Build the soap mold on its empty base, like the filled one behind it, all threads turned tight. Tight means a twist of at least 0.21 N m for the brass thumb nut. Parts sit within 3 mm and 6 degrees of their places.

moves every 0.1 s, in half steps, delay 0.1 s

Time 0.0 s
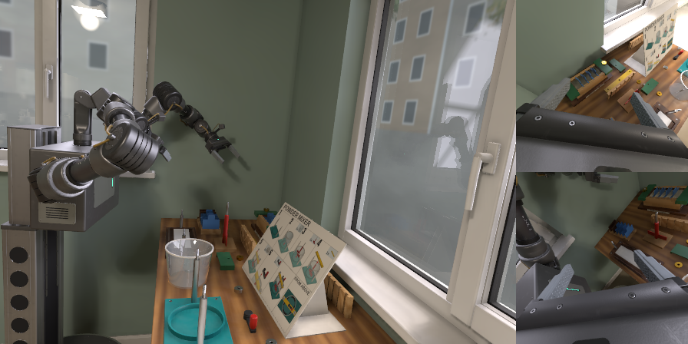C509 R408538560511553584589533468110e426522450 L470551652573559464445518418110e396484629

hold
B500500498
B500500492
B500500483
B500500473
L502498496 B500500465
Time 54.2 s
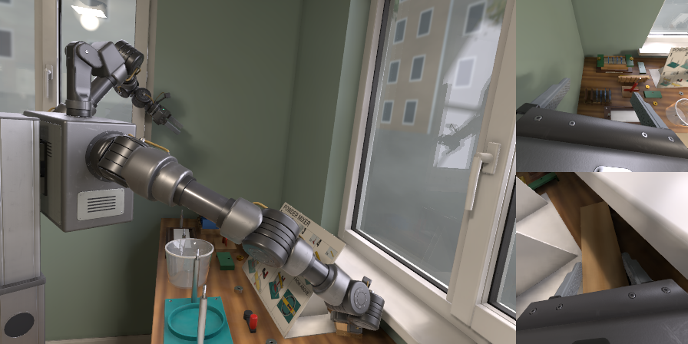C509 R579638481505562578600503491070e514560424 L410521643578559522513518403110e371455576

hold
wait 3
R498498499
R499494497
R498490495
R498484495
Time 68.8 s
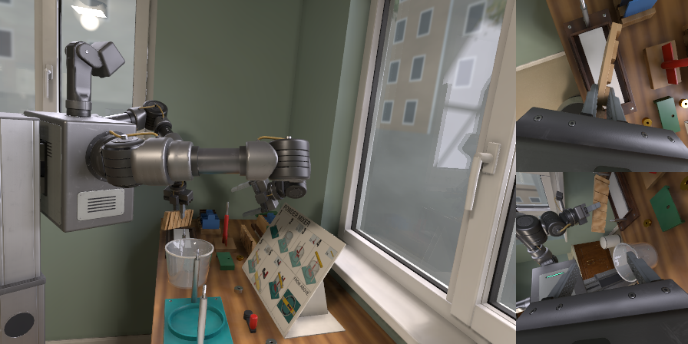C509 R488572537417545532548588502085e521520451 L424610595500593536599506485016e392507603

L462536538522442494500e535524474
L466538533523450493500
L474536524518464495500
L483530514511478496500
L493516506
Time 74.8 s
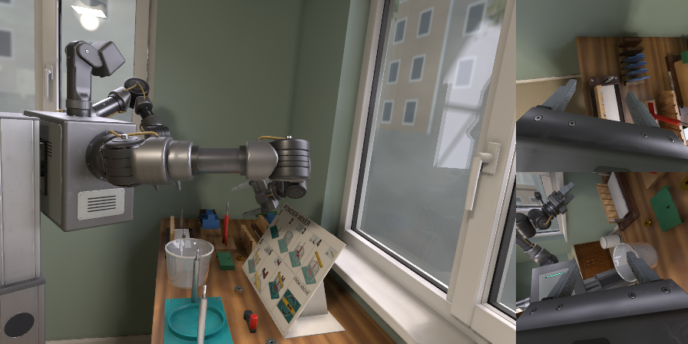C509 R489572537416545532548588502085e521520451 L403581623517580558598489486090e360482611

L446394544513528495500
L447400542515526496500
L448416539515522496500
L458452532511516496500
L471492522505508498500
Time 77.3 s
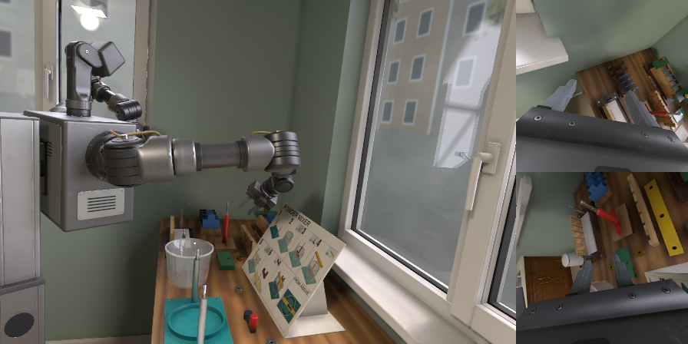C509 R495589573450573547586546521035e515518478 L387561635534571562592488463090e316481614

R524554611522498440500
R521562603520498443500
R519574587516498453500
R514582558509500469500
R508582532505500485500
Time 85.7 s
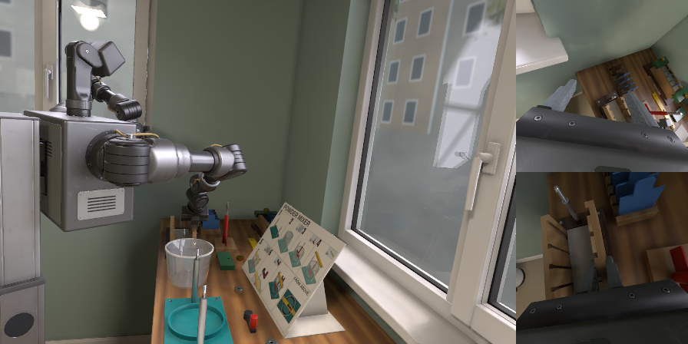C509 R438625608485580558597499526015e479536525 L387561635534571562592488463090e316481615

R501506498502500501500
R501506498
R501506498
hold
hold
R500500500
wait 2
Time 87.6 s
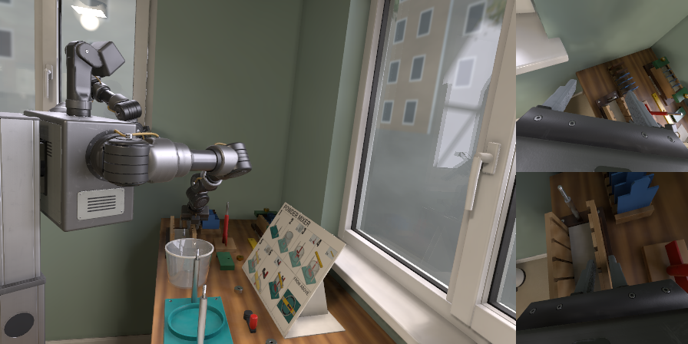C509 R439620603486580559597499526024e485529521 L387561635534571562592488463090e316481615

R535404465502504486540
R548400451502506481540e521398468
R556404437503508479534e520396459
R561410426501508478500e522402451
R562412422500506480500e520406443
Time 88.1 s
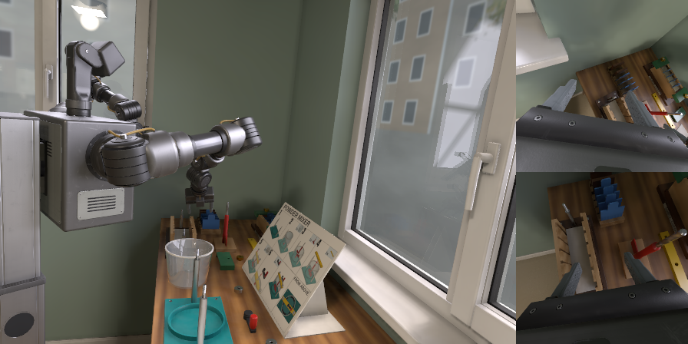C509 R450596590500579561597484520090e491505512 L387561635535571562592488463090e316481615

R566414420501506478500e516406437
R566416420503506479500e509410434
R564416419503508479500e505412428
R564416419503508479500e502416425
R565418417501508478500e500422419
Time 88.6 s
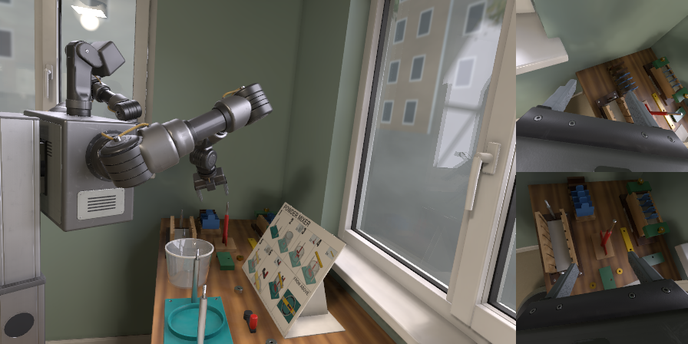C509 R466574569518576562593466514090e494482493 L387561635534571562592488463090e316481615

R564422419500508480500e501430413
R563436421502506481500e505446415
R557458429503506484500e508466427
R541494450500504489500
R524518471
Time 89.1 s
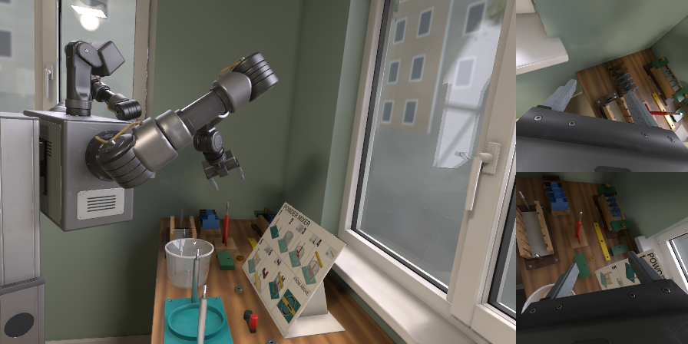C509 R481558549533571562587451508090e496471474 L387561635535571562592488463090e316481615

R509520489
hold
hold
hold
hold
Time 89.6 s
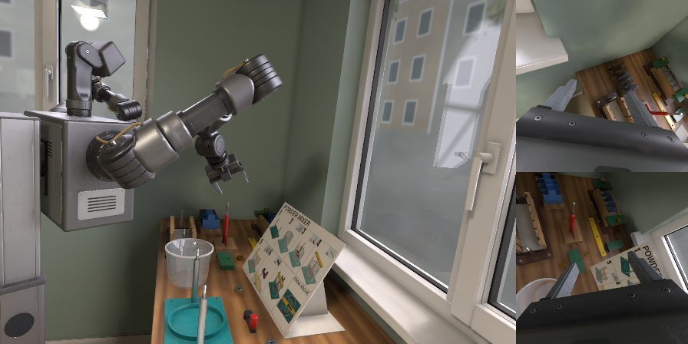C509 R483561547534571562587451509090e497473475 L387561635534571562592488463090e316481615

hold
R502496501 L500496500
R500486500e498484504 L500486500e500486500
R500470500e498468505 L500470500e499470502
R498458499e498456504 L500458500e502458501
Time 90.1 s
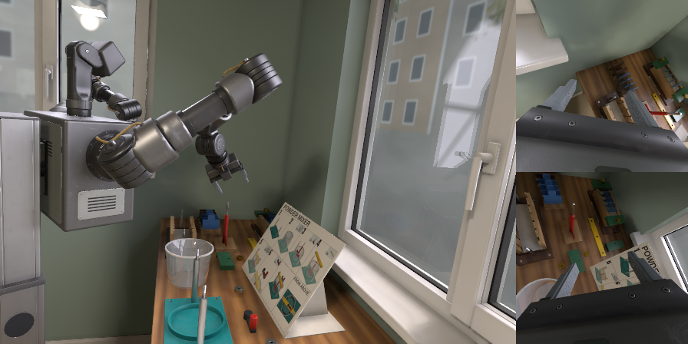C509 R483559547534571561587451509090e497469475 L387559635534571562592488463090e316478615

R501450498e499452497 L498450499e497454497
R501442498e497448492 L501442498e493450495
R500448500e499452497 L501448498e497452497
R500456500e499458502 L500454500e500456500
R500456500e499456502 L500456500e500456500
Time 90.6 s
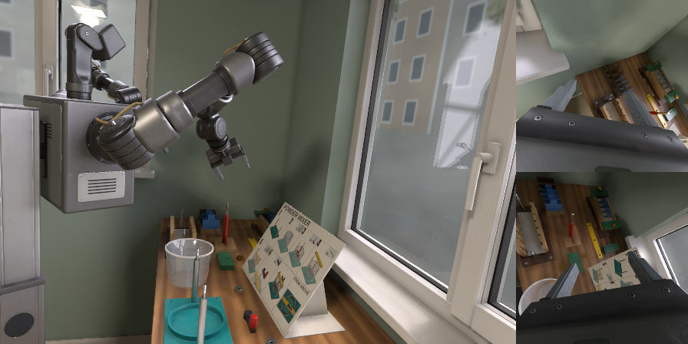C509 R483546547534571562587451509090e496457473 L387546635535571562592488463090e315465614

R500456500e499456502 L500456500e500456500
R500456500e499456502 L500456500e500456500
R500458500e501458503 L500456500e500456500
R501458498e501458503 L500456500e500456500
R500458500e500458504 L500458500e502456501
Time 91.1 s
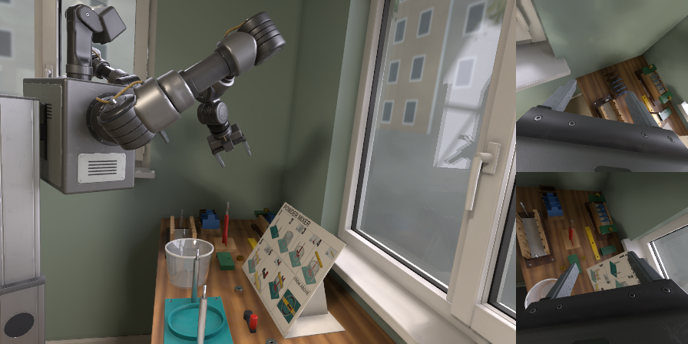C509 R483534547534571561587451509090e496445474 L387534635534571562592488463090e315454614

R500462500e501458507 L500462500e505458502
R500474500e500470509 L500474500e505468504
Re499486506
hold
R500498500
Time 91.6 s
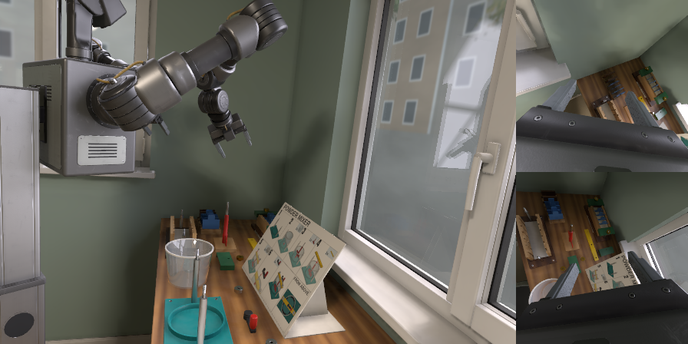C509 R483528547534571561587451509090e497439475 L387527635534571562592488463090e316447615

hold
hold
hold
B500500496
B500500488
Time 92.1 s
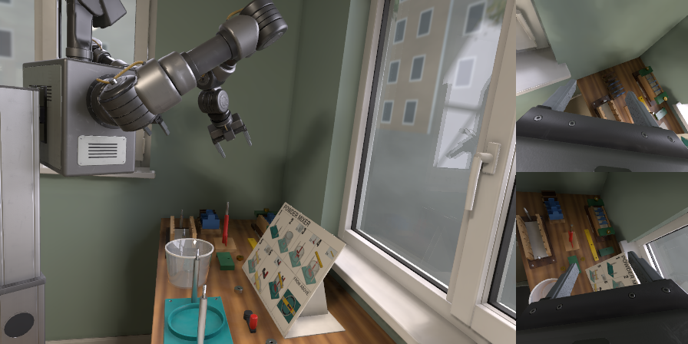C509 R483527547534571561587451509090e497439474 L387527635535571562592488463090e316447615

B500500478
R503500497 L503498497 B500500469
B500500461
L503498497 B500500453
B500500446
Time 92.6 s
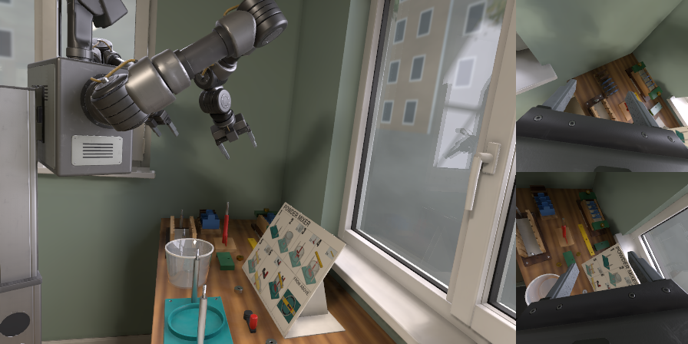C509 R490527534541571558587451500090e495439458 L404527632541571558588488453090e334447620

L503500499 B500500440
R499498497 B500500434
R499498497500502500500 B500500429
R502500496 B500500425
B500500420
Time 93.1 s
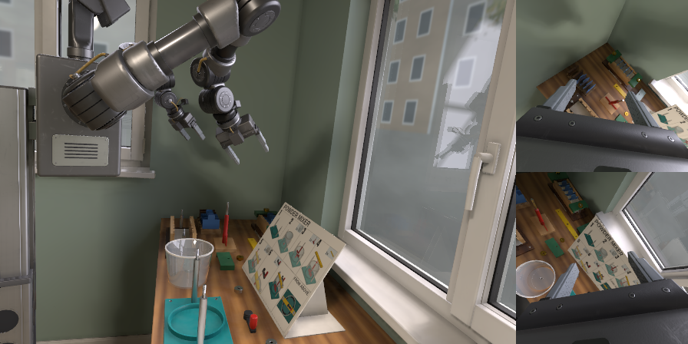C509 R500527504553571546584451478090e486439428 L440527619553571546574488434090e370447623

B500500418
B500500416
B500500416
B500500416
B500500417
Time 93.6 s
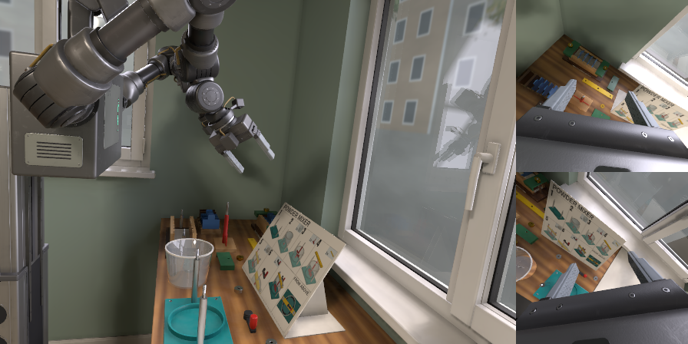C509 R501528462565571528574451454090e466439393 L479527590565571528551488415090e414447615

B500500419
B500500423
B500500426
B500500430
B500500438
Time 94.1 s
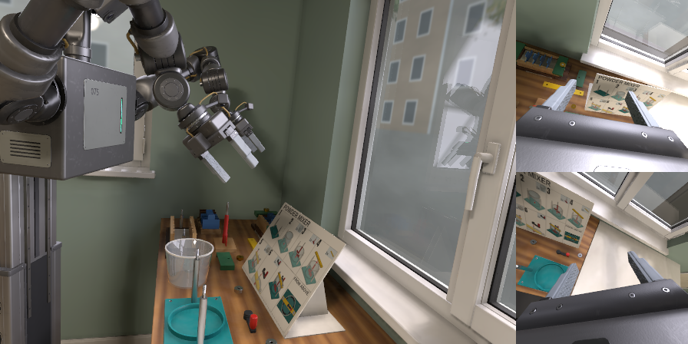C509 R491527424570571508557451435090e438439369 L507527553570571508524488404090e451447596

B500500444
B500500450
B500500458
R501498503 L499500502 B500500467
L498500504 B500500475
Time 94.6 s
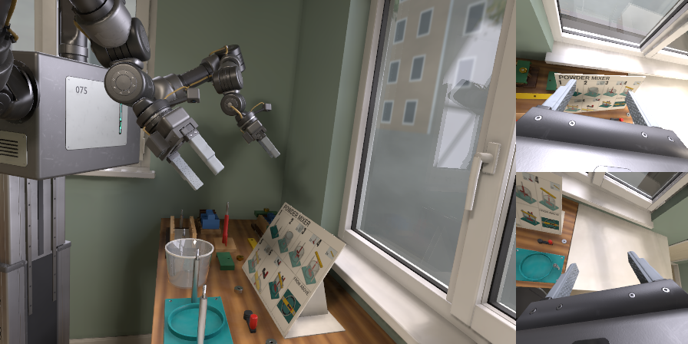C509 R479527401570571495544451425090e418439358 L518527525571571495506488401090e470447580

B500500484
R500500504 L498500505 B500500493
B496500504
L501500503 B489500518
B480499535
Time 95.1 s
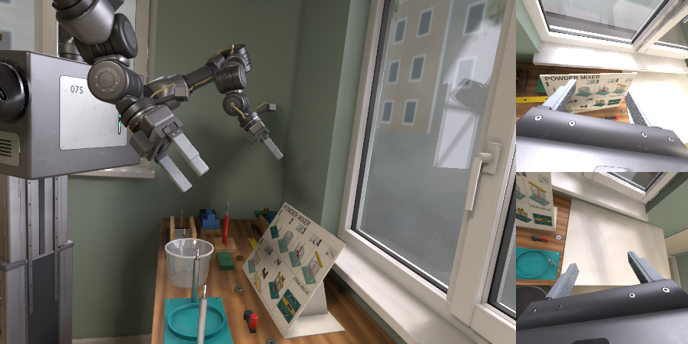C509 R476528398570571493542451424090e415439359 L519528521570571493502488401090e469447580

R493496506499498497500 L492496508 B471499549
R492494509 B464498560
R492494508 B459497567
B456497574
L498498499 B455497572
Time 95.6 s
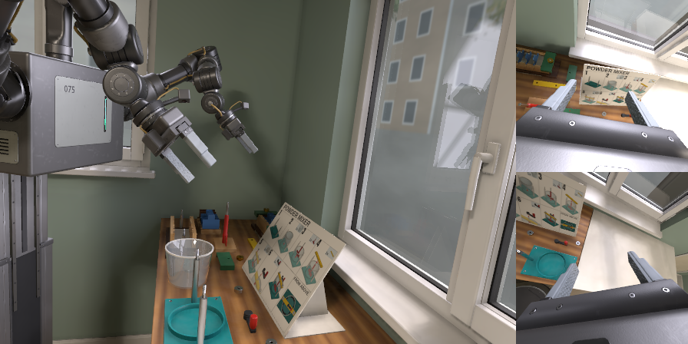C509 R473527428571570508557450435090e422439377 L489527557570571508523488403090e425448606

R499500497 B457497569
B460498565
B465498556
B473499544
R504502495 L506502496 B481499531
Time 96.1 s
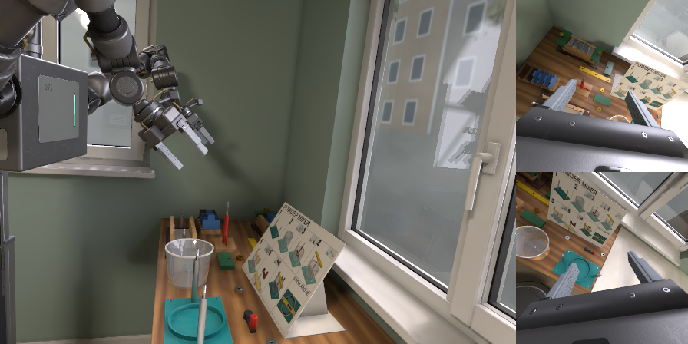C509 R460527459567570524571450450090e424439397 L445527588567571524545488412090e375448620

B491499515
R510504493 L511502494
hold
hold
hold
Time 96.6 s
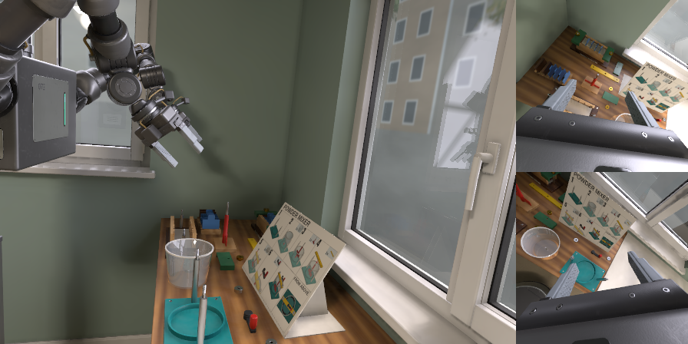C509 R459528463566571527573450453090e424439398 L439527592565571527548488413090e370447620

hold
hold
hold
hold
hold
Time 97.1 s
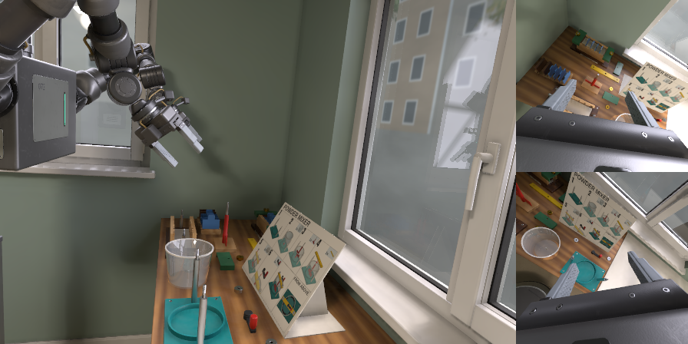C509 R458527463566570527573450453090e424439398 L438527592566571527548488413090e370447620

hold
L498516519500500500460 B500500500
L498534539500502500460e480560546
L498556560501504503460e461594568
L500568574500504504460e446616573
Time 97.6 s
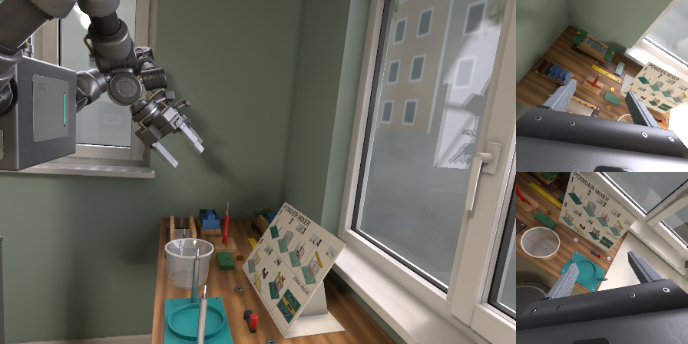C509 R458527463566570527573450453090e424439398 L439532596565571526548488413080e366458628

L501578583500506504460e430632570
L499580587503506503465e420626559
L497580588503508503500e419600541
L499582587503508503500
L500582585502508505500
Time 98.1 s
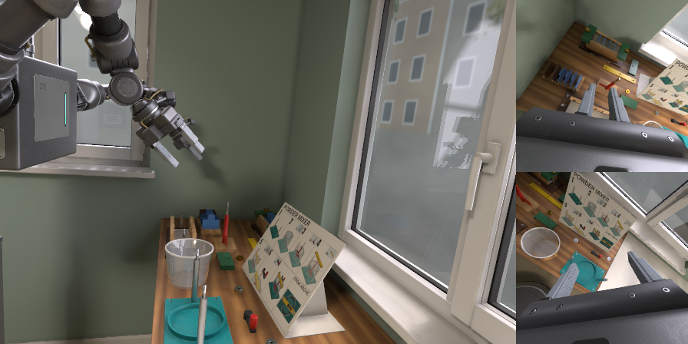C509 R458527463566570527573450453090e424439398 L439553619563574524543492410024e348486642

L502584586502508505500
L502584586502510505500
L500586585503510503500
Re500502500 L501586583503510503500e496536500
L501588579502510505500
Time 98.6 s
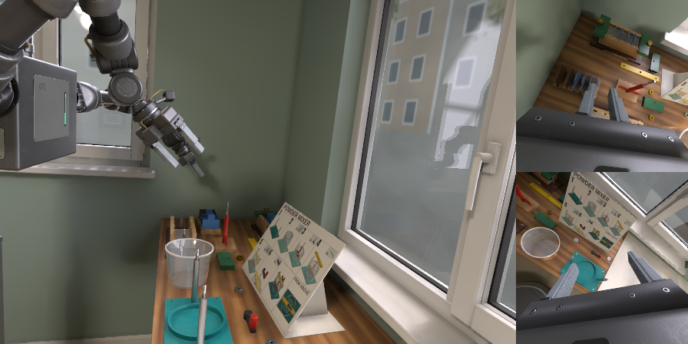C509 R458527463566570527573450453090e424439398 L439575642561577521537496407024e341496643

L502590575500508504500
L505592574501508503500
L504596571501508503500e543546491
L502598564501508503500e554550486
L502594551501506503500e554552482
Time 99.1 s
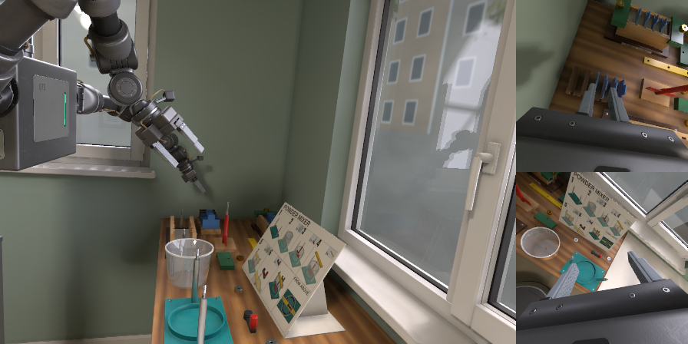C509 R458527463566570527573450453090e424439398 L439600662559579518530499405024e351506641

L505582539501504503500
L504566521
L503546508
L503524499
L503510499
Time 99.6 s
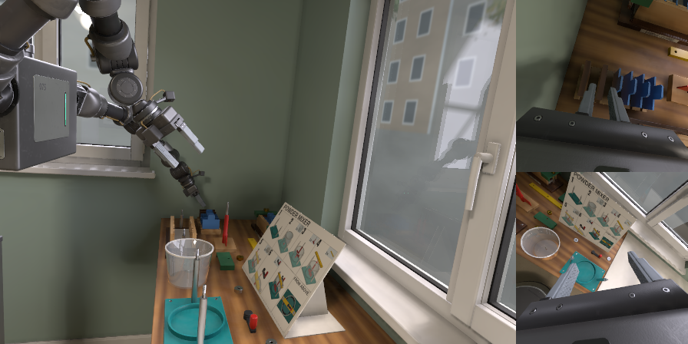C509 R459527463566570527573450453090e424439398 L439617670558580517528500404024e359516637

hold
L501502498
hold
hold
hold
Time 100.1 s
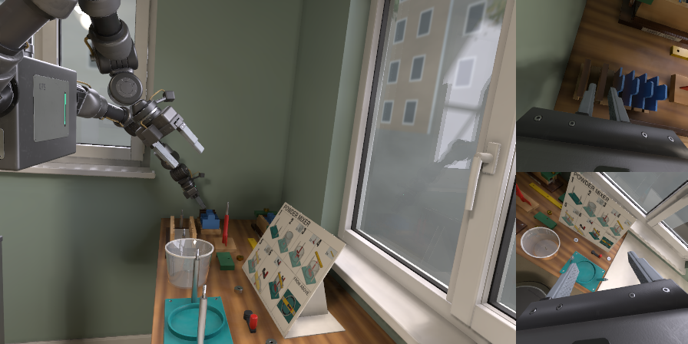C509 R458527463566570527573450453090e424439398 L439618670558580517528500404024e360517637

hold
hold
hold
L501498498
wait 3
L510518502
L520536504502502501500
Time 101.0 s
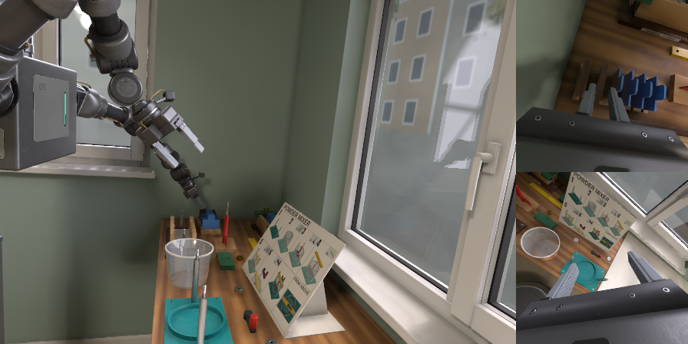C509 R458527463566570527573450453090e424439398 L439618670558580517528500404024e361518636

L526544505
L525538507
L521528507
L513518506
L505508502
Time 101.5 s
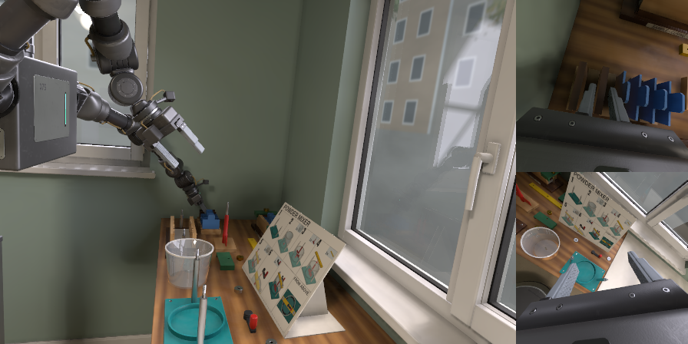C509 R459527463566571527573450453090e424439398 L445627671558580517527500404024e369528629

hold
L500500500
L500500500501500498477
hold
hold
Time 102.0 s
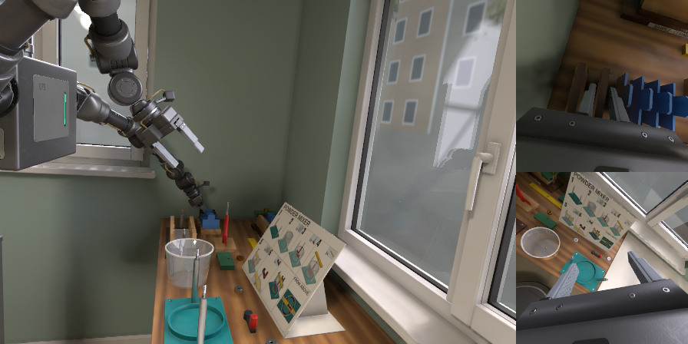C509 R458527463566570527573450453090e424439398 L446628671558580517527501404013e370529629

hold
hold
hold
L500482500
L500462500
L500438500
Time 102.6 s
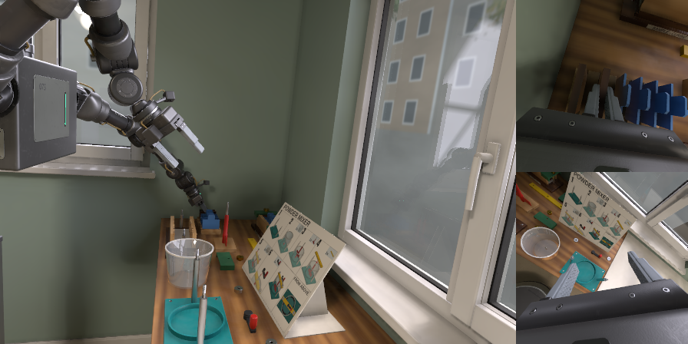C509 R459527463566570527573450453090e424439398 L446625671558579517527501404011e368525631

L499424493
L498404484
L496396470
L493416436497500501500e454430526
L490448404
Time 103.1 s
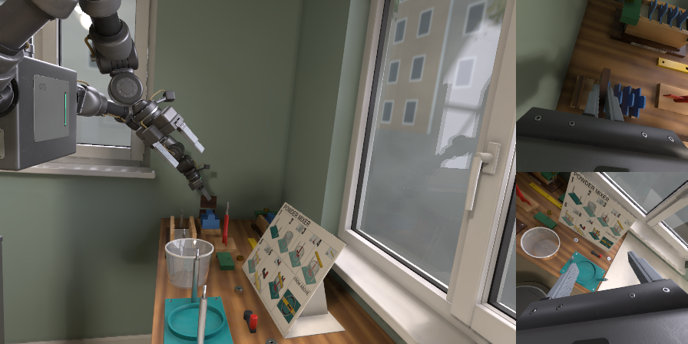C509 R458527463566570527573450453090e424439398 L445602665558580517527500404011e357507639

L488474381
L489490375
L489500375
L487502374
L487500374e525502493
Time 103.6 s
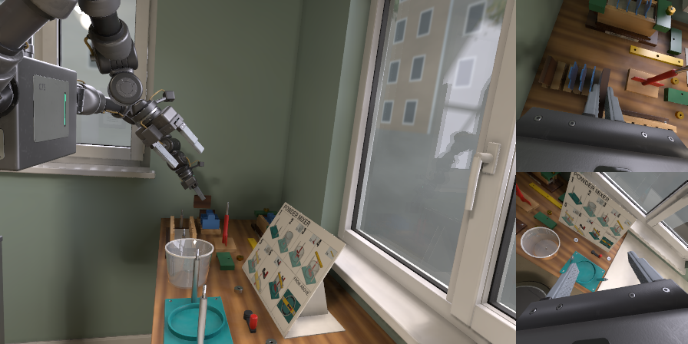C509 R458527463566570527573450453090e424439398 L441599633558580517527500404011e354504640

L487498374e537502490
L487500374e547506488
L488500373e558512482
L487500374e574512471
L486502376e588512462
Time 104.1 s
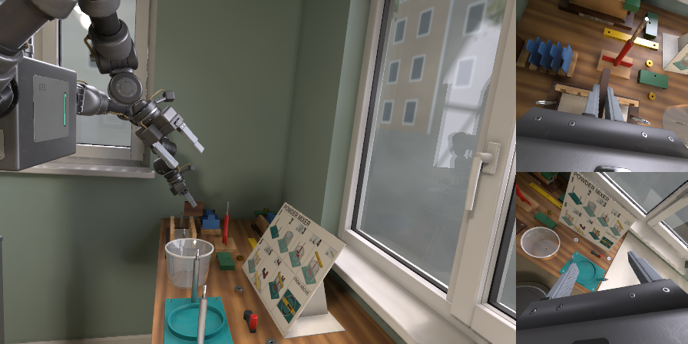C509 R458527463566570527573450453090e424439398 L438599600558580517527500404011e368506636

L487512390
L491522406
L495530441
L497534472
L499524493
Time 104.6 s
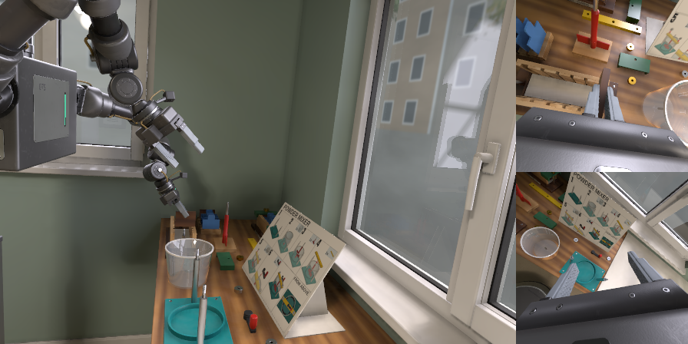C509 R459527463566570527573450453090e424439398 L436605580558580517527500404011e384513626

L498512499
hold
hold
L501500498
hold
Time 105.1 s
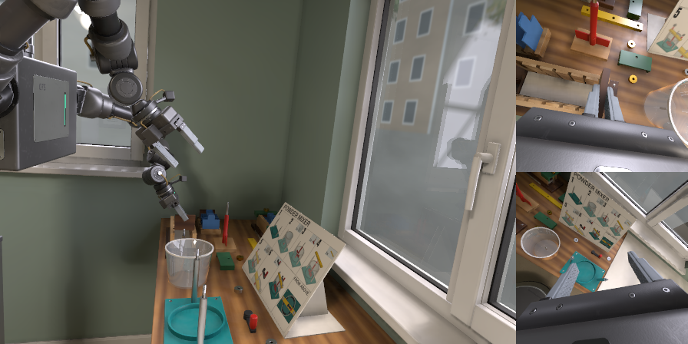C509 R458527463566570527573450453090e424439398 L436606580558580517527500404011e384514626

hold
hold
hold
L498500499
L498502499
L496504500
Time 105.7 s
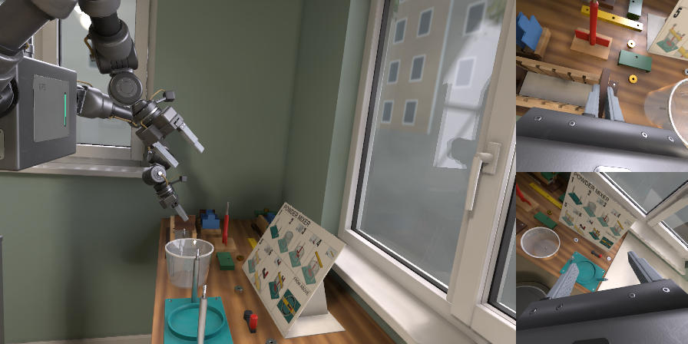C509 R458527463566570527573450453090e424439398 L436606580558580516527500404011e384514625

L496506500
L496506500
L498506499501500498500
L500508500
L500510500
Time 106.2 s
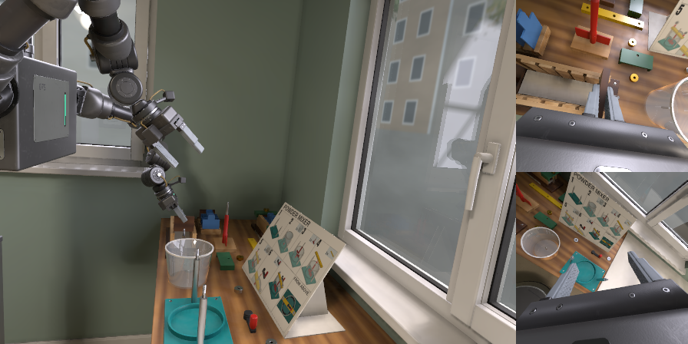C509 R458527463566570527573450453090e424439398 L435608580558579517527500404011e383516626

L500510500
L500510500
L500510500
L500510500
L498508499
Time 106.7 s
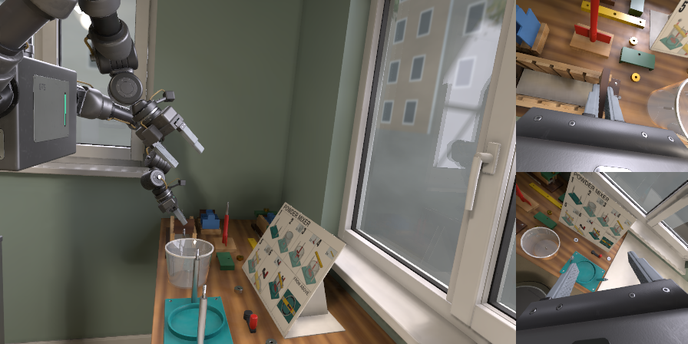C509 R458527463566570527573450453090e424439398 L435611580559579517527500404011e383518625

L498506499
hold
hold
hold
L500516500
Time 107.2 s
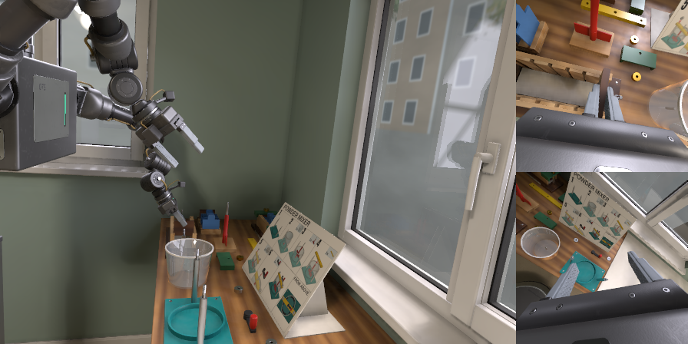C509 R458527463566570527573450453090e424439398 L435612580559579517527500404011e383518625

L500532500
L500542500e486536498
L500540500
L500536500
L500528500
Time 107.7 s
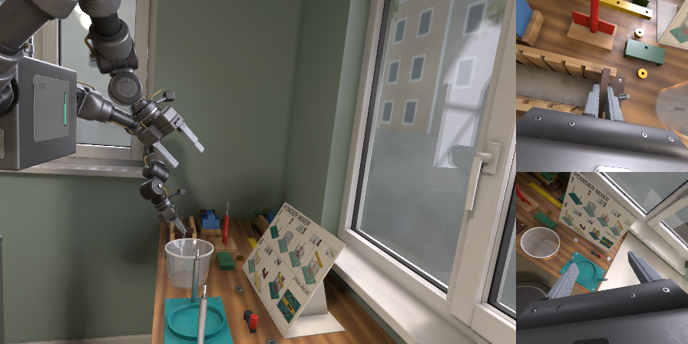C509 R458527463566570527573450453090e424439398 L435621580559579517527500404011e381525624

L500520500
L500512500
hold
hold
hold
L500500500
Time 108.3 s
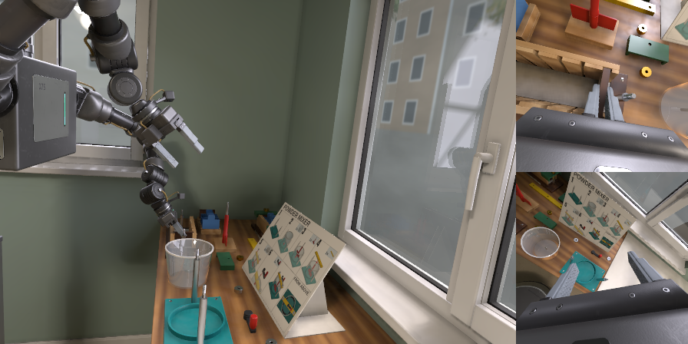C509 R458527463566570527573450453090e424439398 L435624580559579517527500404011e382527623

hold
hold
hold
L500500500500500500510
hold
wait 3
